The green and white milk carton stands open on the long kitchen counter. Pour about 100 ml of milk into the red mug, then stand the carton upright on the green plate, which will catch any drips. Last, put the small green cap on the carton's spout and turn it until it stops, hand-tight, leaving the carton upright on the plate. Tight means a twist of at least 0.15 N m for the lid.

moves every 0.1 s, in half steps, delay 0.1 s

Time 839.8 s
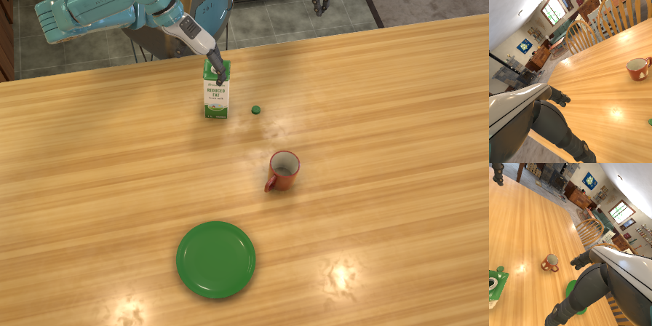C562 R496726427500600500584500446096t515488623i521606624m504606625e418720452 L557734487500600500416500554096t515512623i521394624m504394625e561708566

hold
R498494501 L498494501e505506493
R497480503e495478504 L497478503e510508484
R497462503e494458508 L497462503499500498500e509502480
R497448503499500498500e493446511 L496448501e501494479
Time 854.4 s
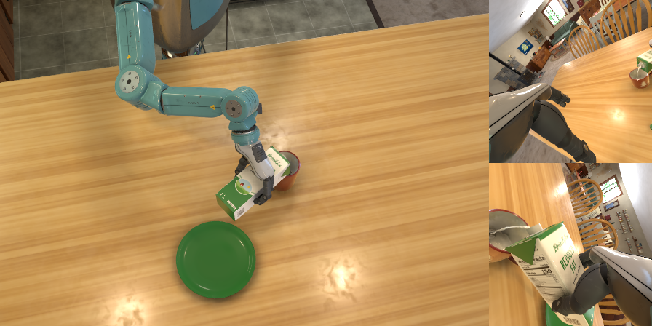C562 R526780378474594477567500426061t516509625i522584625m504585625e458757433 L557715487500600500416500554096t515512623i521394624m504394625e560707557

hold
hold
hold
hold
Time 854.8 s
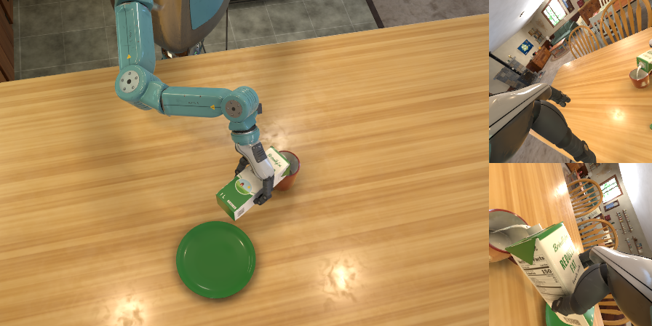C562 R526780378474594477567500426061t516509625i522584625m504585625e458757433 L557715487500600500416500554096t515512623i521394624m504394625e560707557

hold
hold
hold
hold
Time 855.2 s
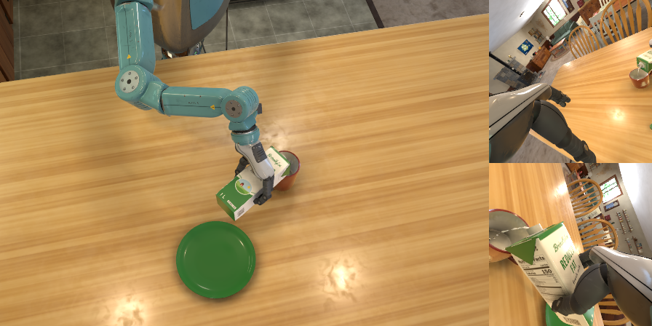C562 R526780378474594477567500426061t516509625i522584625m504585625e458757433 L557715487500600500416500554096t515512623i521394624m504394625e560707557

hold
hold
hold
hold
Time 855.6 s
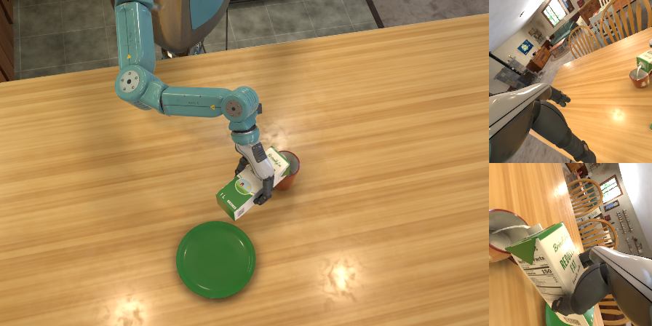C562 R526780378474594477567500426061t516509625i522584625m504585625e458757433 L557715487500600500416500554096t515512623i521394624m504394625e560707557

hold
hold
hold
hold
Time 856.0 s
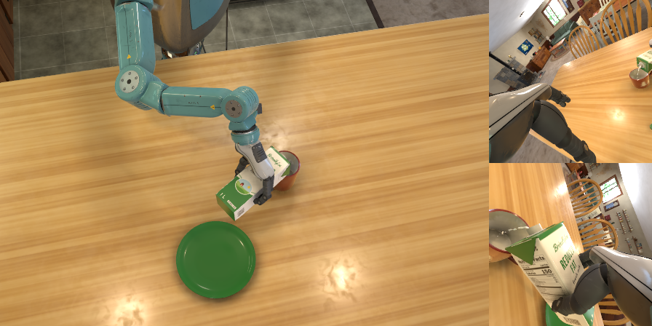C562 R526780378474594477567500426061t516509625i522584625m504585625e458757433 L557715487500600500416500554096t515512623i521394624m504394625e560707557

hold
hold
hold
hold
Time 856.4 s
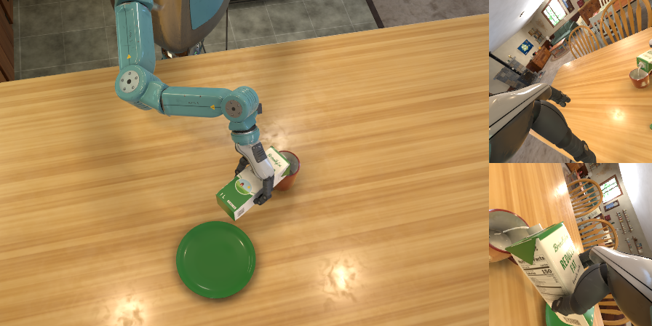C562 R526780378474594477567500426061t516509625i522584625m504585625e458757433 L557715487500600500416500554096t515512623i521394624m504394625e560707557

hold
hold
hold
hold
